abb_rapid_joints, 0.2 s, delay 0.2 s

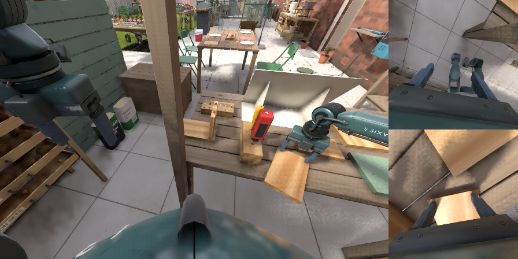R joints 80 68 -97 91 -95 74 -118, 455 -411 30, 2 -1 -100, -61 -79 0, 82. L joints 131 60 -100 130 -57 97 -110, 297 218 294, 0 -1 -100, 0 -100 1, 89. Torso joints 349. Base. Head 0 44. Camera 109 3 501, 72 0 -69, 0 -100 0
T_ROB_R: MoveAbsJ [80.4,68.1,-97.0,91.3,-94.9,73.6,-118.2], vmax, fine, tool0;
T_ROB_R: g_MoveTo 81.6;
T_ROB_L: MoveAbsJ [131.1,60.4,-100.0,129.5,-57.5,97.0,-110.3], vmax, fine, tool0;
T_ROB_L: g_MoveTo 89.5;
Set_torso [348.8];
Set_base [0.0,0.0,0.0];
Set_head [0.0,44.0];

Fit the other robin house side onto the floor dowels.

T_ROB_R: MoveAbsJ [77.8,71.7,-97.8,92.6,-95.7,70.8,-107.8], vmax, fine, tool0;
T_ROB_L: MoveAbsJ [131.0,59.6,-100.1,128.8,-57.4,97.0,-110.3], vmax, fine, tool0;
Set_torso [347.5];
